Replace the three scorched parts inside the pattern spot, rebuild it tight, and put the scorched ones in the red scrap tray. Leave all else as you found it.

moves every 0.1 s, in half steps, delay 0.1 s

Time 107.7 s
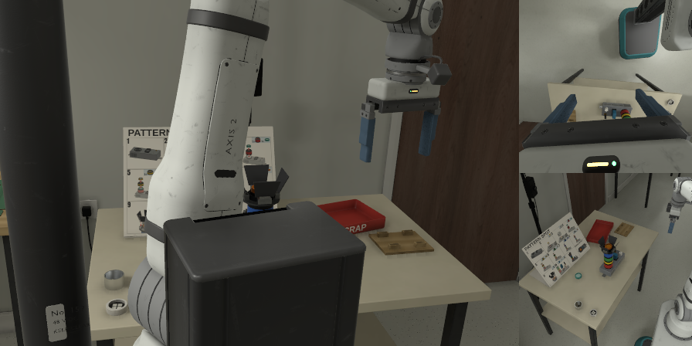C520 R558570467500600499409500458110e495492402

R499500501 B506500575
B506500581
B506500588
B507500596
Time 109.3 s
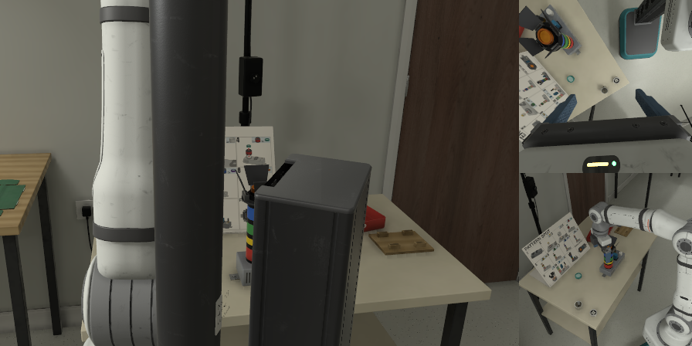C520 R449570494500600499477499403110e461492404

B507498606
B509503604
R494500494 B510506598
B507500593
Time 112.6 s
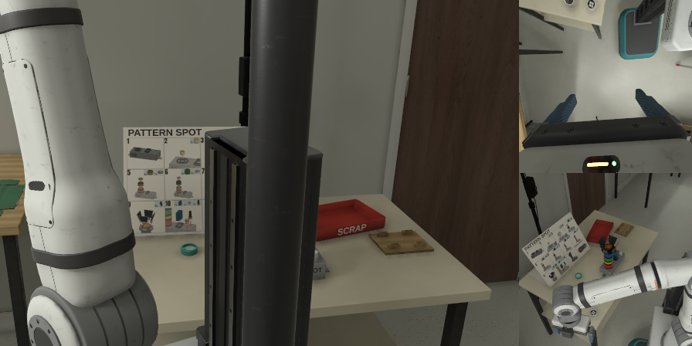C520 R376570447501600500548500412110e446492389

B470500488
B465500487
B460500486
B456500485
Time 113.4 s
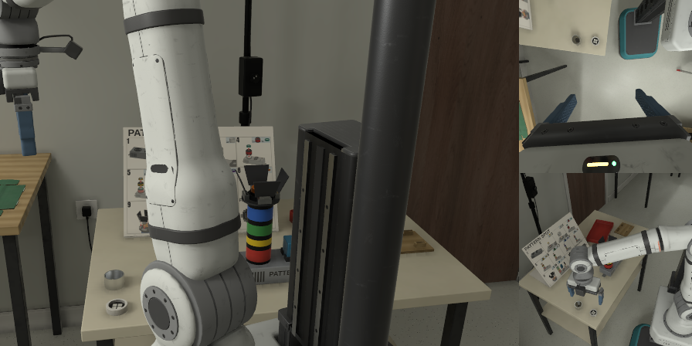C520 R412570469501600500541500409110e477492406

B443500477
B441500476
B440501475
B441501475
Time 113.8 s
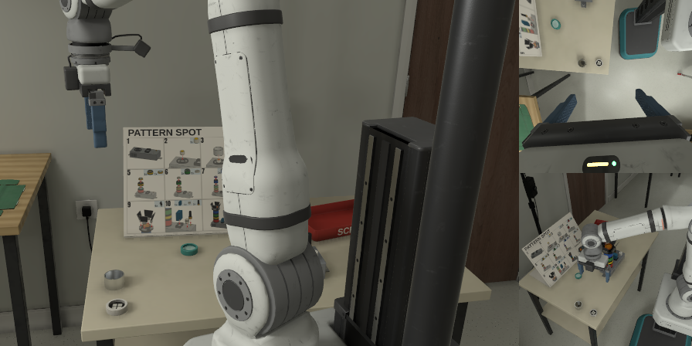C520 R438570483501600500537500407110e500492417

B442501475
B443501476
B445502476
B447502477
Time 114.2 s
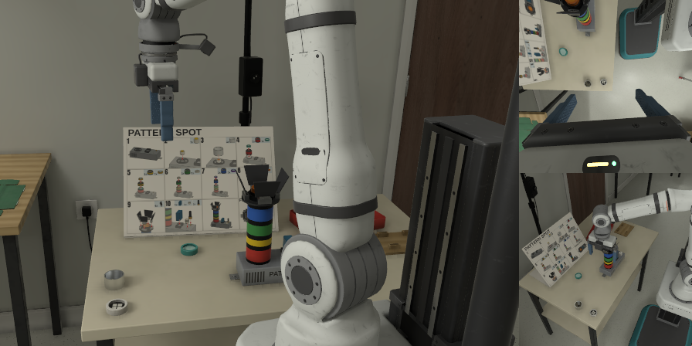C520 R465570496501600500531500405110e522492426

B450502479
B453502482
B457503483
B461503486
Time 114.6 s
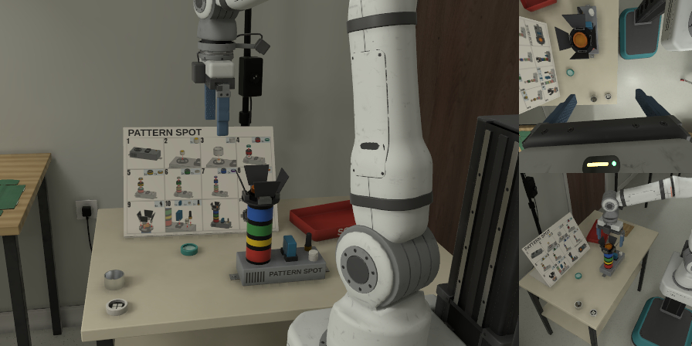C520 R488570507501600500526500403110e542492434

R499500499 B466503491
B471503496
B476503499
B481503502
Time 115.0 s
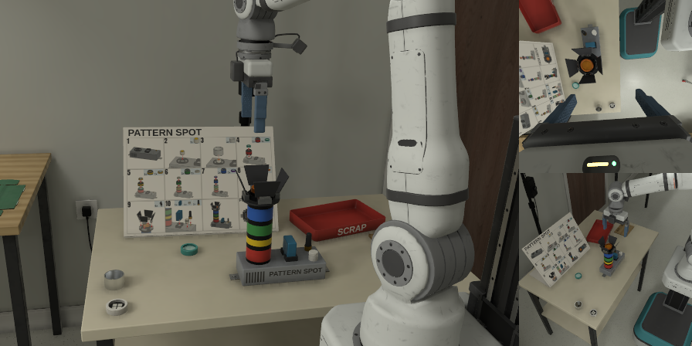C520 R503570512501600500522500403110e554492438

B487503502
B493503502
hold
hold
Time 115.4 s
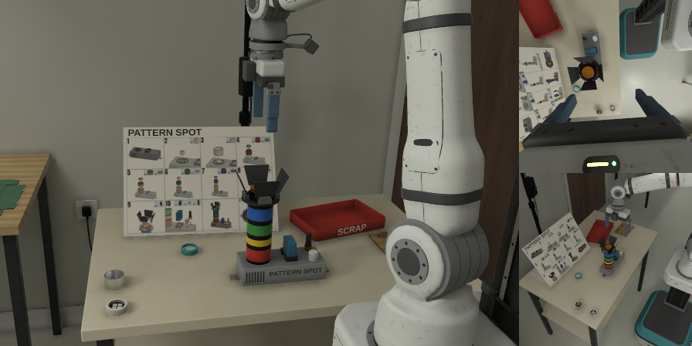C520 R506570513501600500522500403110e558492438

hold
hold
R500494506500538500492 B500500500
R500490511500576500500
R501496520500602500500
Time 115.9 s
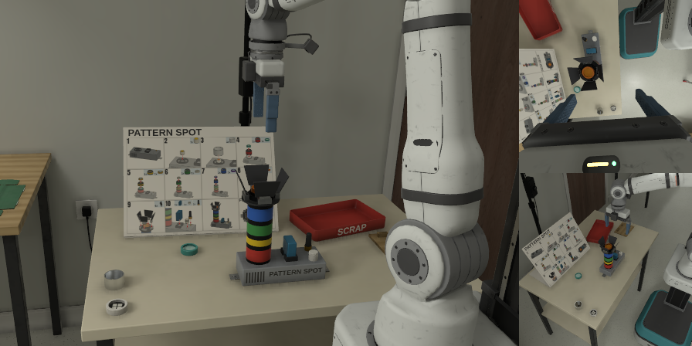C520 R506569514501600500506500400110e557492439

R501508525500612500500
R499520533499618501500
R501528534499618501500
R501536534500616500500
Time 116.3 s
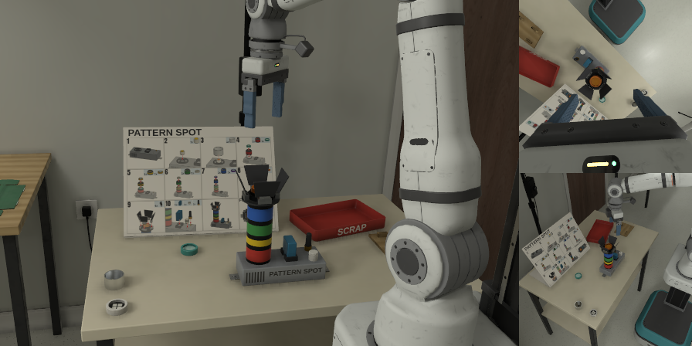C520 R506571519500600499433500426102e555493444

R499542533500616500500
R499552533500618500500
R501560531500616500500
R501568523500608500500
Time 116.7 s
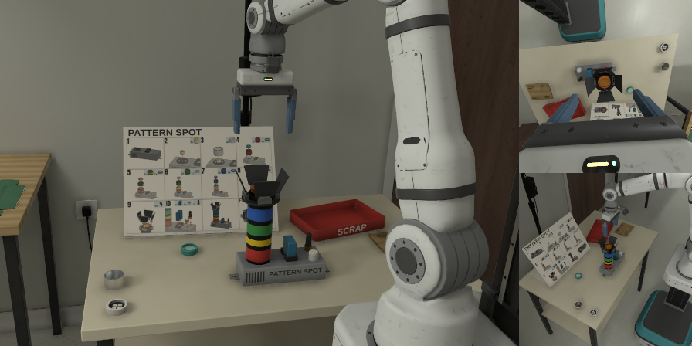C520 R506581526500600499400500499102e552496451

R499572516500594500500
R500564508501560501500
R500548503
R500524500
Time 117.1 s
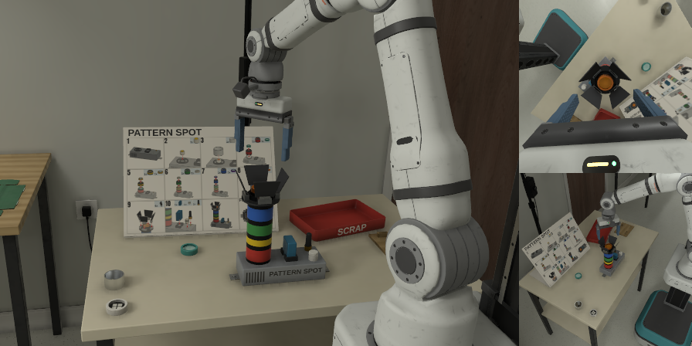C520 R506594529500600500414500552102e549498456

hold
hold
hold
R501522501501502499500
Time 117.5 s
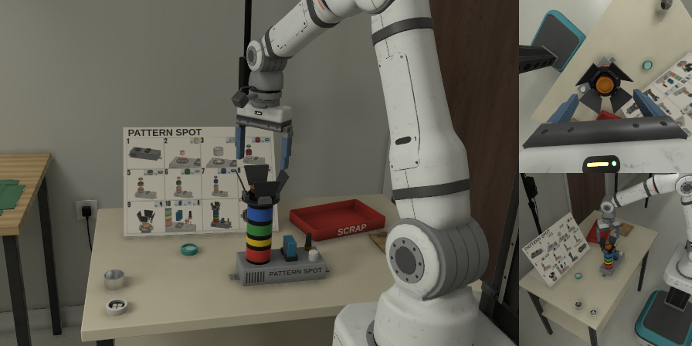C520 R506596529499600500414500552102e549498456

R504544504500504497500
R504560504
R501562501
R501566499
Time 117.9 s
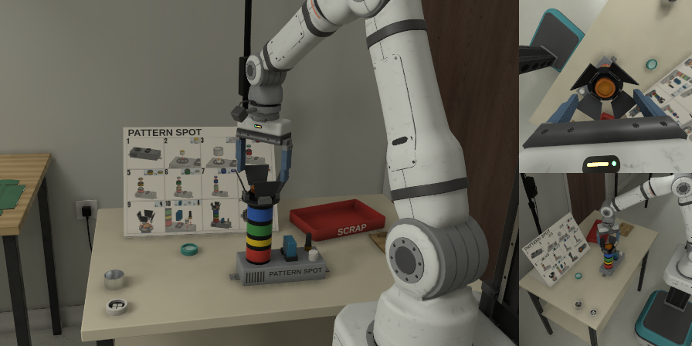C520 R507607530501600500415501553102e546500461

R500564500
R500554500
R500540500
R500522500
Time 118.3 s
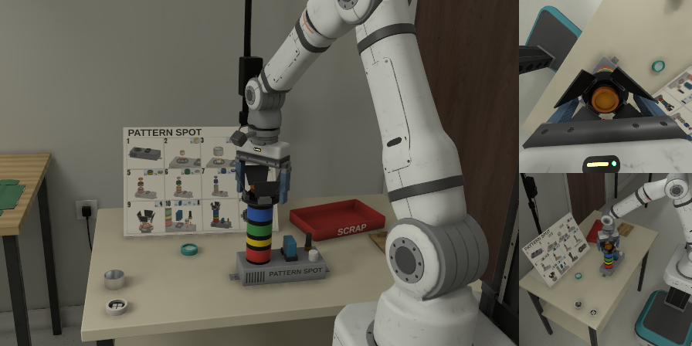C520 R507618529501600500415501553102e544503465

hold
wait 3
R500498500500500500460
R500498500500500500460
R500500500500500500460
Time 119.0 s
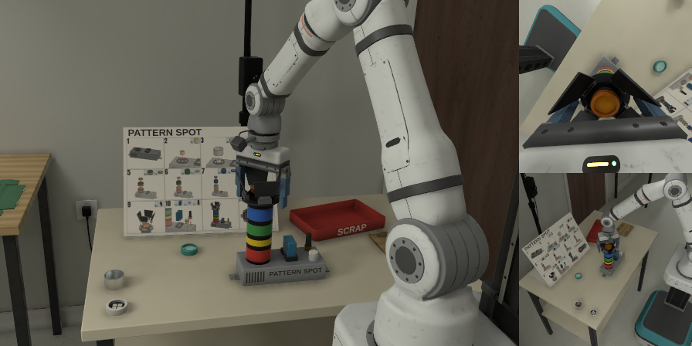C520 R507619530501600500415501553102e543503466

hold
R500500500500500500460
R500500500500500500460
R500500500500500500490
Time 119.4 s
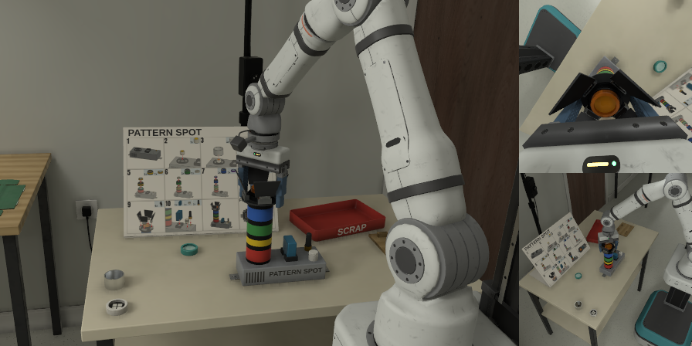C520 R507619529501600500415501553085e543503466

R500500500500500500490
R500500500500500500490
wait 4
R500496500
R500490500
R500486500
R500480500
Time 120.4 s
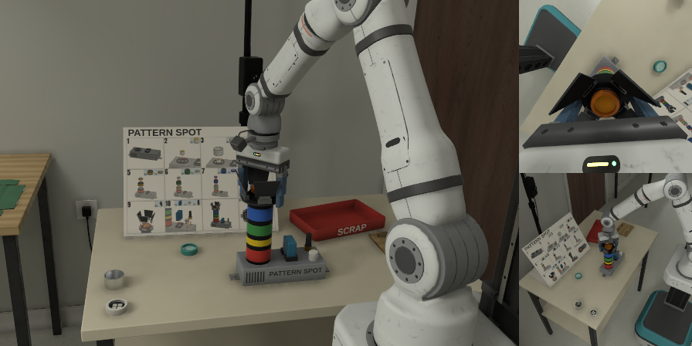C520 R507618529501600500415501553085e544503465

R500486500
R500486500
hold
hold
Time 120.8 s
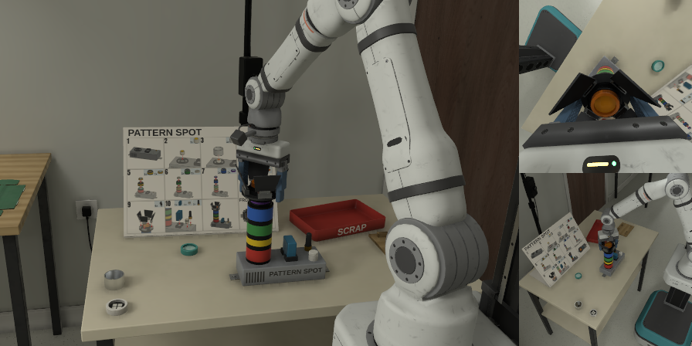C520 R507615529501600500415500553085e544502464

hold
R500474500499504501500
R496448496500508503500
R478436482501518501500
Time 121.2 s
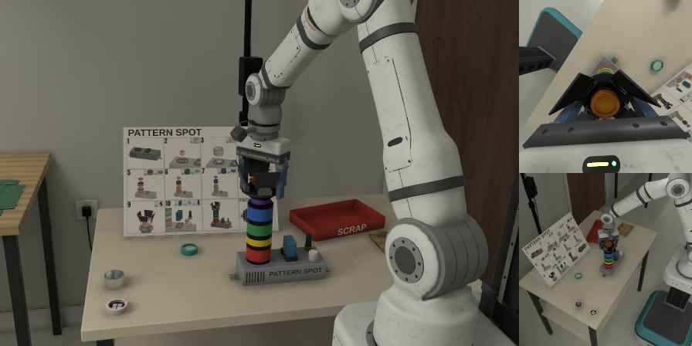C520 R507611529500600500417500555085e546501462

R458448466500528500500
R435476446499534499500
R422506434500534500500
R419542431500532500500
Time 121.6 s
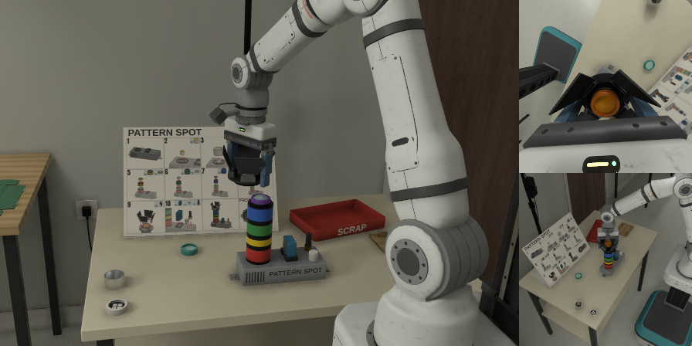C520 R495605519500600500431500572085e543499456

R425570437499530501500
R436594448499526501500
R448606459499522501500
R460614467500518500500
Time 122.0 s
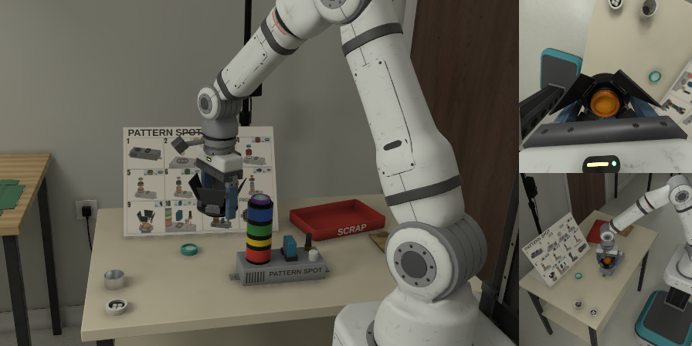C520 R482622508501600500446500584085e532504458

R470620474500518500500
R478624482501516501500
R487622488500514503500
R493614493499510501500
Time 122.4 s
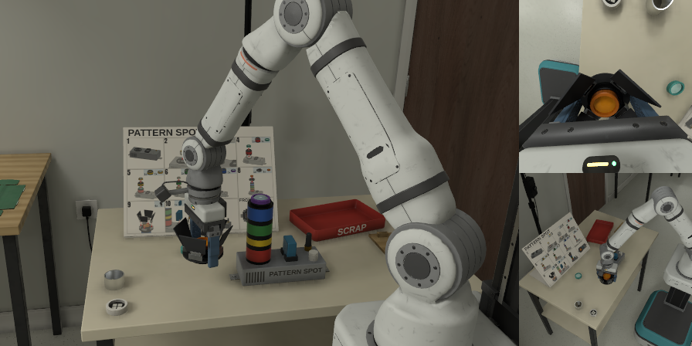C520 R477648504500600500456500590085e519515466

R496600496500508500500
R499576499
R500554500501502501500
R501532501
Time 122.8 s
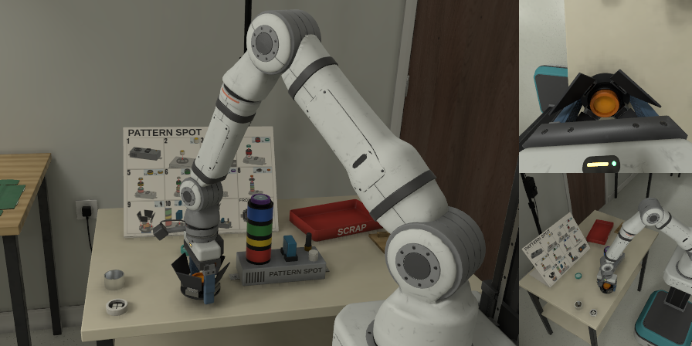C520 R476666503500600500459500591085e511525473

R500518500
R500510500
hold
hold
R500510500500500503517
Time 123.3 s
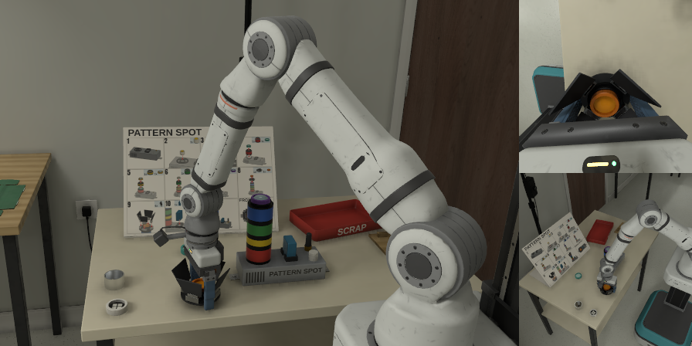C520 R476666503501600500459500591085e510526473

hold
hold
R500510500
hold
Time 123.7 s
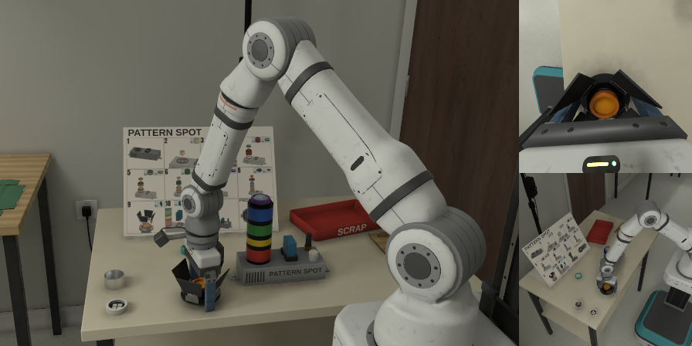C520 R476666503500600500459500591102e510526474

hold
R500492500
R500468500
R500440500
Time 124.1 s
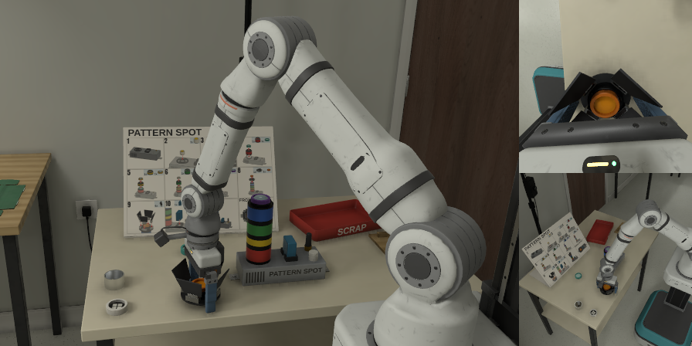C520 R476664503500600500459500591102e511525473

R501420499
R501408499
R500402500500502500500
R506394506499512499500
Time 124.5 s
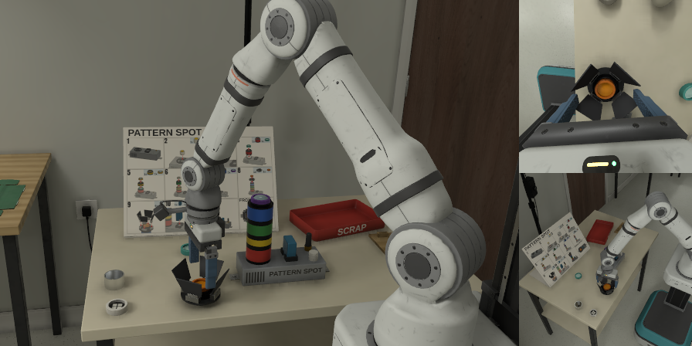C520 R476646503499600500460500592102e519514466

R515388514499526499500
R529386525500542500500
R546392536500554500500
R561404549500564500500
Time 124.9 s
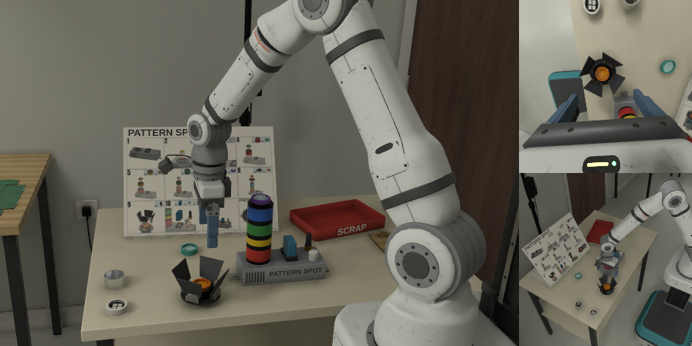C520 R482624508499600500486500599102e532504458

R571418559499572499500
R577434565499578499500
R581452569499582499500
R577476565500580500500
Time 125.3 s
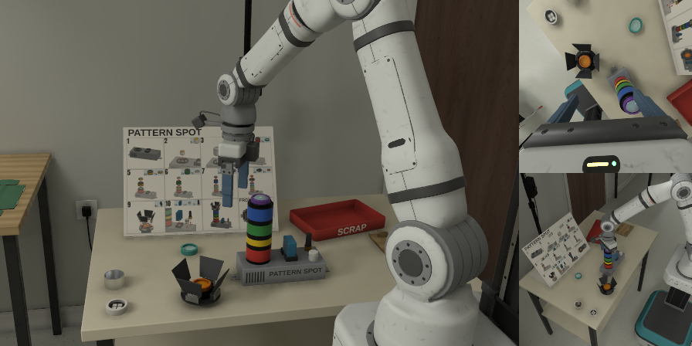C520 R497609521500600499539501592102e543500458

R564502555501572499500
R545530537501554499500
R525552521501534499500
R509564508500518500500
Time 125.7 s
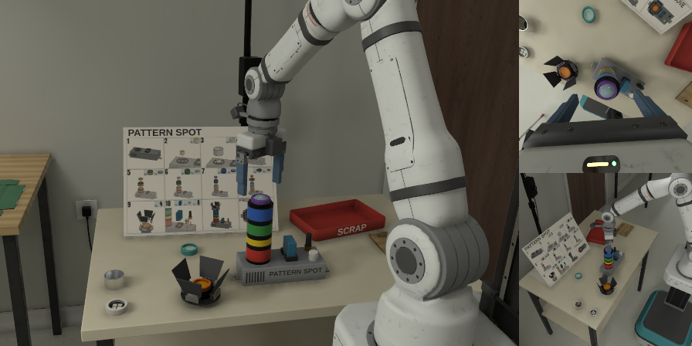C520 R507614529500600500572500569102e545502463

R501568501
R500564500
R500552500
R500532500
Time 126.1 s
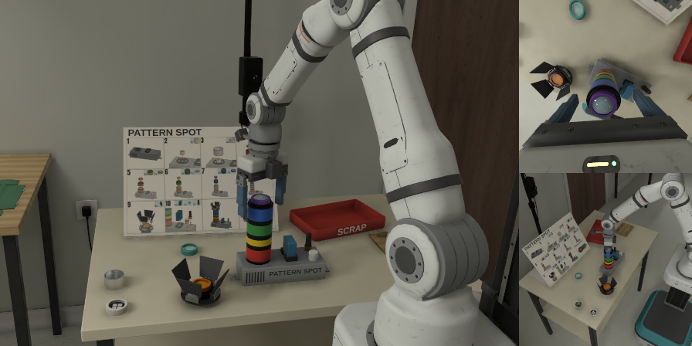C520 R507627529500600500574500567102e542506469

hold
hold
hold
hold
R500500500500500500460
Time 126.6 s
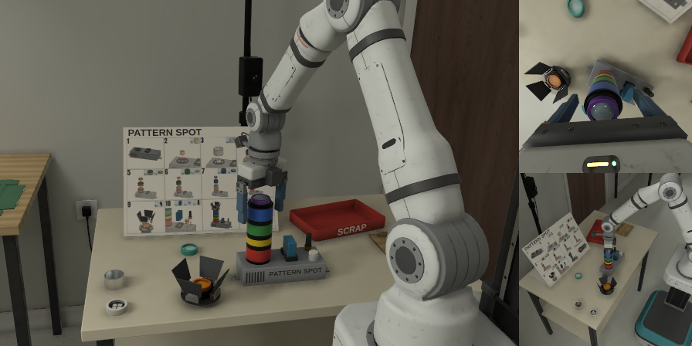C520 R507628529500600500574500567102e541506470

R500500500500500500460
R500500500500500500460
R500500500500500500460
R500500500500500500460
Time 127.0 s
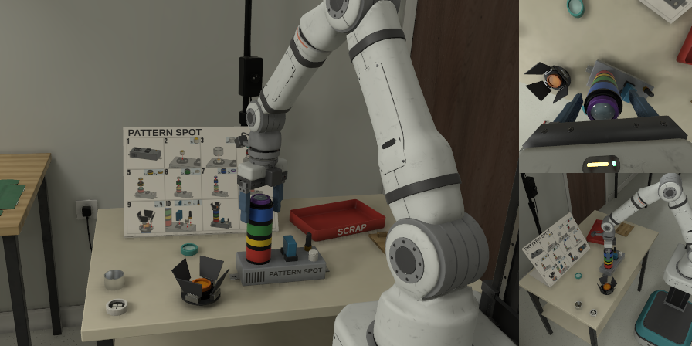C520 R507628529500600500574500567077e541506470

R500500500500500500460
R500500500500500500460
R503500503501500499460
R504500504500500500490
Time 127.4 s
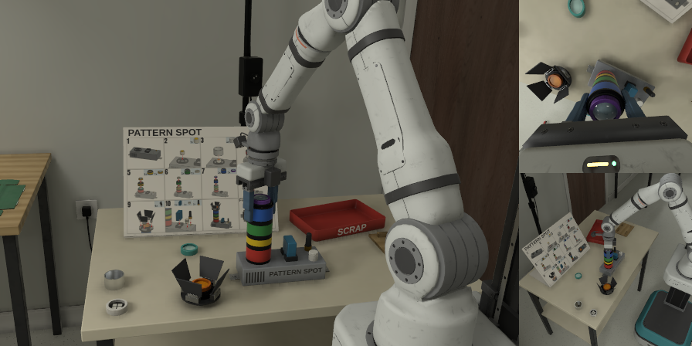C520 R506628529500600500574500567058e541506470

R504500504500500500490
R504500504501500499490
R504500504501492499500
R504500504501480499500
R504500504501470499500
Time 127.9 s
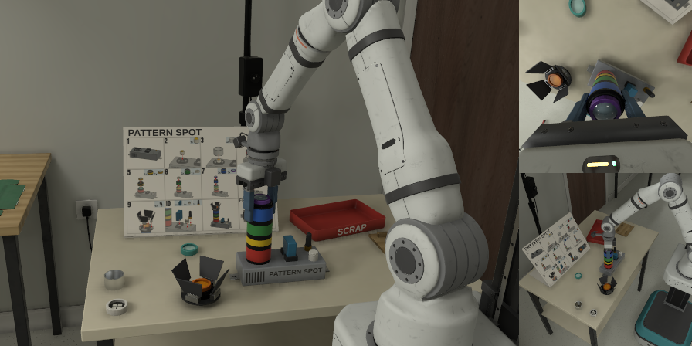C520 R506628529500600500570500571058e541506470

R504500504501464499500
R504500504501454499500
R504500504501442499500
R504500504501416499500
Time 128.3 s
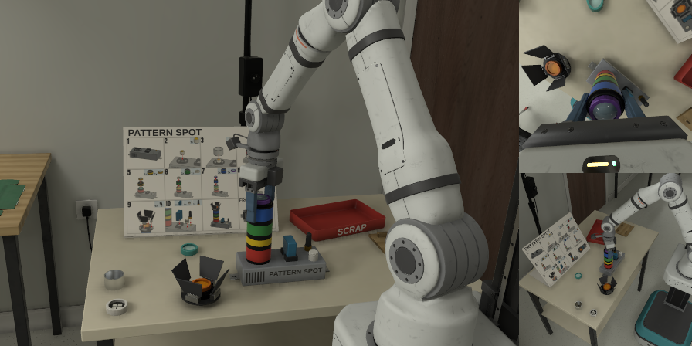C520 R506628529500600500546500589058e541506470

R504500504501394499500
R504500504501382499500
R504500504501380499500
R503500506501380499500
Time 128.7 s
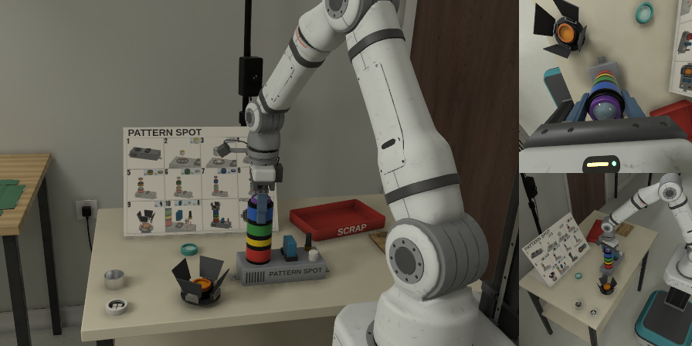C520 R506628529500600499471501596058e541506470

R503500506501380499500
R503500506503380500500
R503500506503380500500
R503500506503380500500
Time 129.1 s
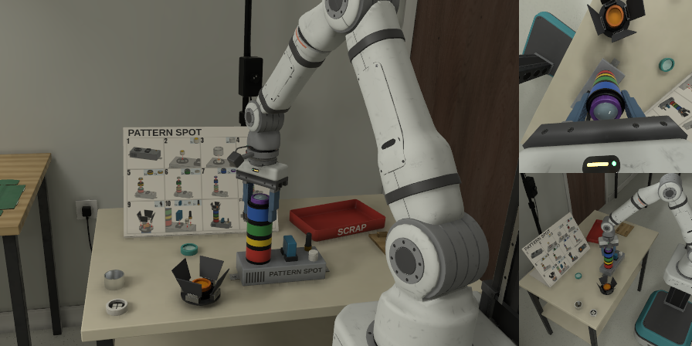C520 R506628529500600499409500542058e541506470

R503500506503380500500
R503500506503380500500
R503500506503380500500
R503500506503380500500
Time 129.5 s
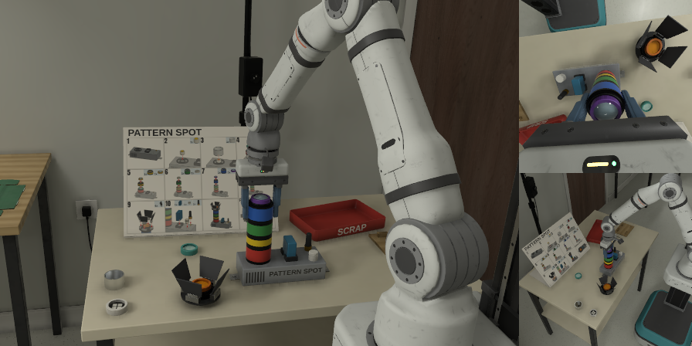C520 R507628529500600499408500461058e541506470

R503500506503380500500
R503500506501380501500
R503500506501380501500
R503500506501380501500
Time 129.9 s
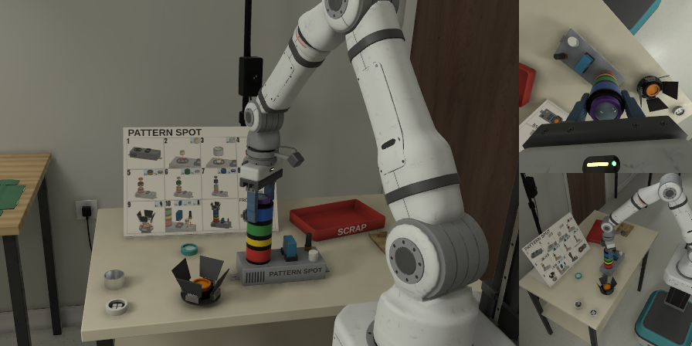C520 R507628529501600499468500405058e541506470

R502500504501380501500
R502500504501382501500
R502500504500382500500
R502500504500380500500
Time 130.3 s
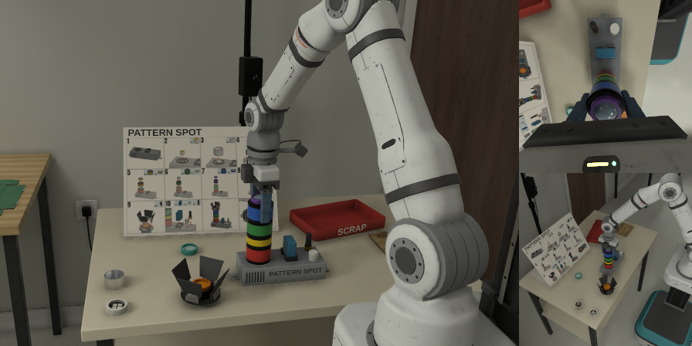C520 R507628529501600500548500413058e541506470

R502500504500380500500
R502500504500380500500
R502500504500380500500
R503500503500380500500
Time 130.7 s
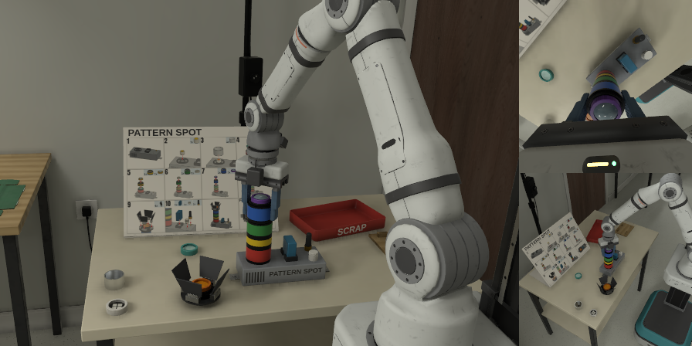C520 R506628529500600500598500478058e541506470

R503500503500388500500
R503500503500426500500
hold
hold
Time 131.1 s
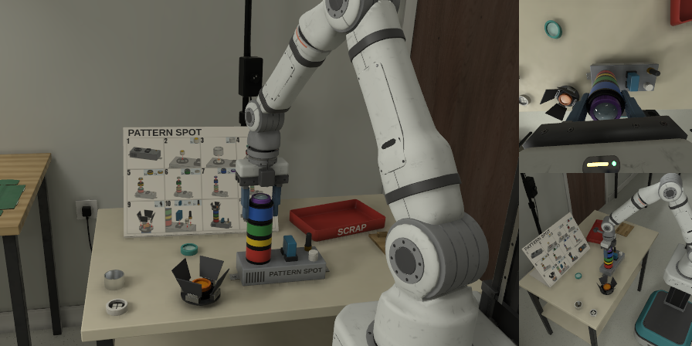C520 R506628529500600500595500530058e541506470

hold
R504500504501500499510
R504500504501500499508
hold
hold
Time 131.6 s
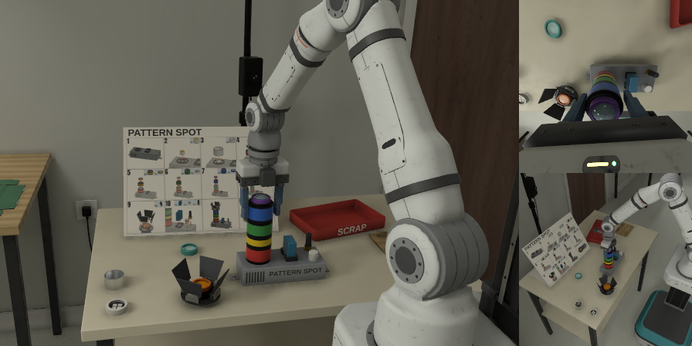C520 R507628530500600500595500530066e541506470

R499500499500524500500
R500500500499568501500
R500500500499604501500
R500498500500616500500
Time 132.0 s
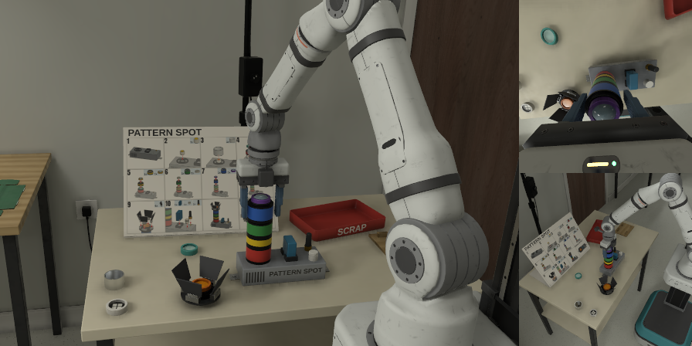C520 R507628529500600500600500500066e541506470

R500500500500618500500
R500500500500618500500
R500500500500620500500
R500498500500618500500
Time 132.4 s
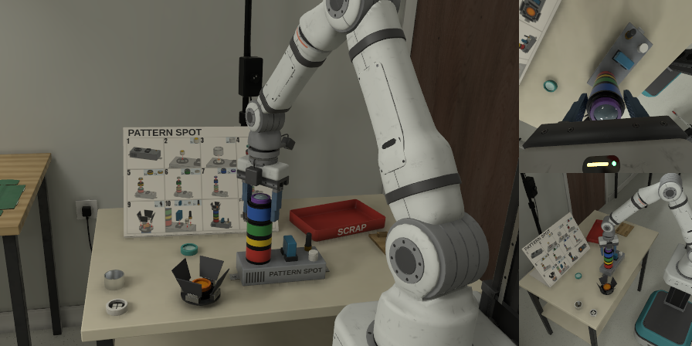C520 R507628529500600500567500426066e541506470

R499500499499618501500
R500500500499618501500
R500500500500618500500
R500500500500618500500
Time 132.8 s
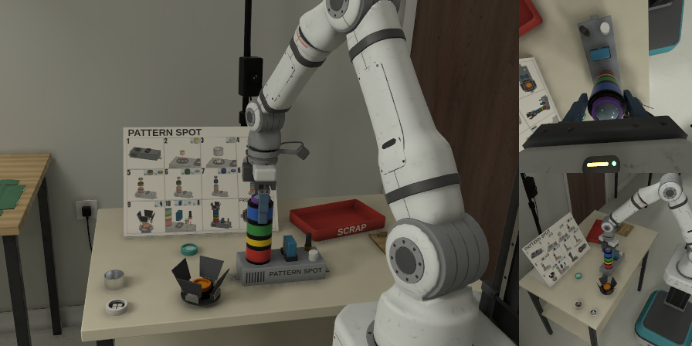C520 R507628529500600500490500400066e541506470

R500500500500618500500
R500500500500618500500
R500500500500618500500
R500500500499620501500
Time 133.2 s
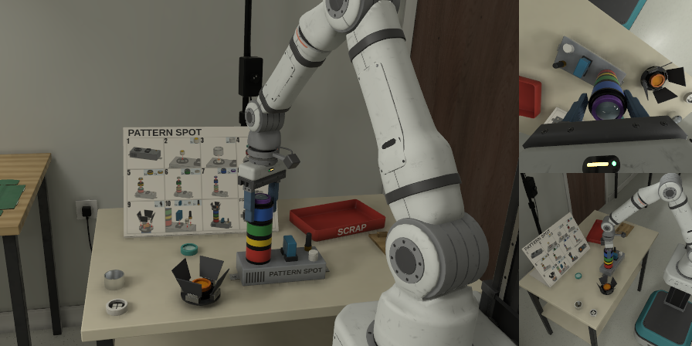C520 R507628529501600500420501441066e541506470

R500500500499620501500
R500500500500618500500
R500500500500618500500
R500498500500618500500
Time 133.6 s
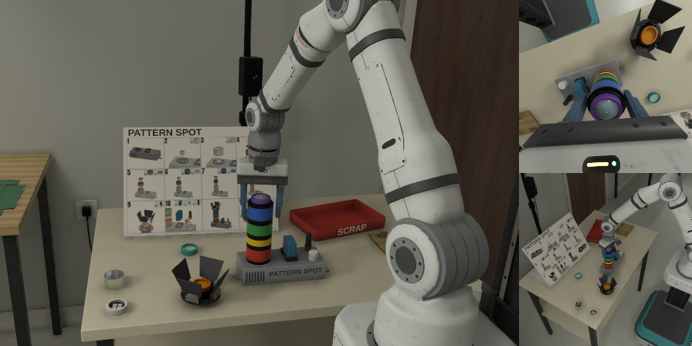C520 R507628529500600500402500520066e541506470

R500498500500618500500
R500500500500618500500
R500500500501618501500
R500500500501618501500
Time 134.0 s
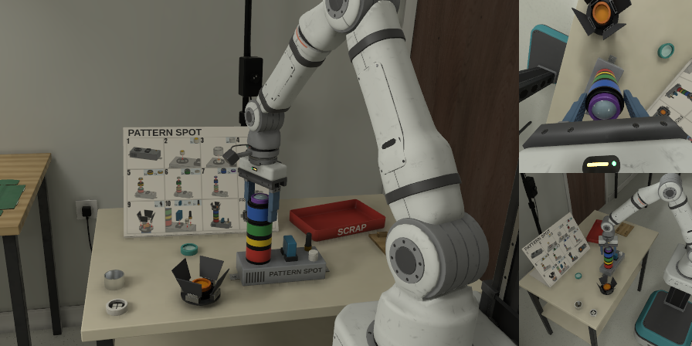C520 R507628529500600500450500586066e541506470

R500500500500618500500
R500500500499618501500
R500500500500618500500
R500498500500618500500
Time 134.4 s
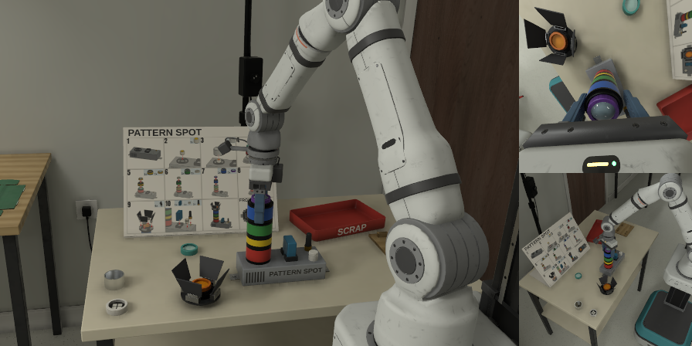C520 R507628530500600500530500595066e541506470

R500498500500594500500
R500500500500550500500
hold
hold
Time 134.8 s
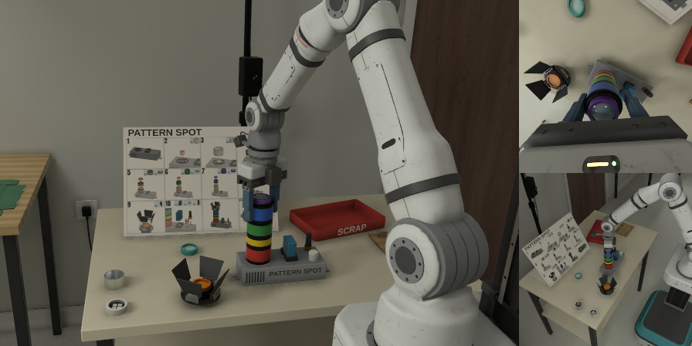C520 R507628529500600500575500567066e541506470

hold
R500500500500500500460
R500500500500500500460
R500500500500500500460
